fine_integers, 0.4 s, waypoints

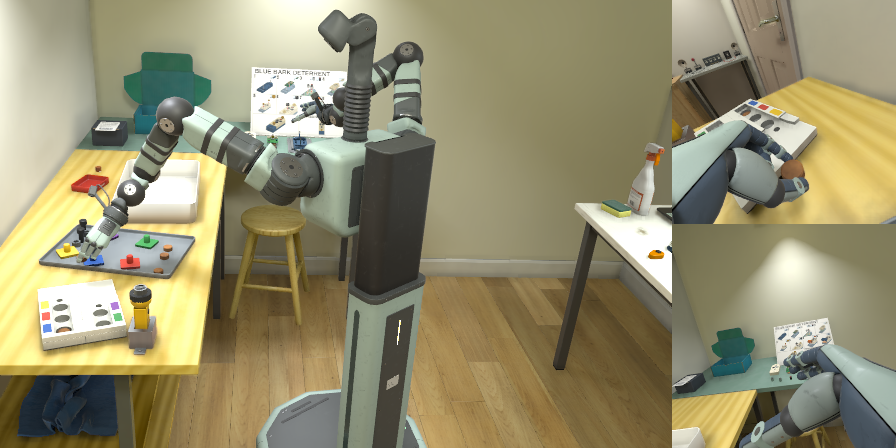R 521 -207 312, 80 42 -42, 54 -82 20, 81, tips 13 -10 103, 18 89 104, 3 90 105, -11 90 102. L 412 582 75, 36 41 -84, 74 -67 -1, 12, tips 13 -22 105, 13 -55 105, 6 -37 56, -8 -35 49. Base. Camera -1135 1197 911, 65 -63 -41, -67 -74 7
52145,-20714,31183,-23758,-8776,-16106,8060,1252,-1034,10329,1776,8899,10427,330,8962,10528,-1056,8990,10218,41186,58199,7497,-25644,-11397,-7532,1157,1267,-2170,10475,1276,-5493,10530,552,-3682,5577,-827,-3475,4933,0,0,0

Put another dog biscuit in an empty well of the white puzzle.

52141,-20672,31193,-23754,-8769,-16120,8060,1251,-1033,10330,1776,8897,10428,329,8961,10529,-1056,8988,10219,33059,63900,7563,-24384,-13279,-7127,0,1466,-2770,10375,1313,-4876,10450,543,-3675,5629,-827,-3486,4892,-13,7,2
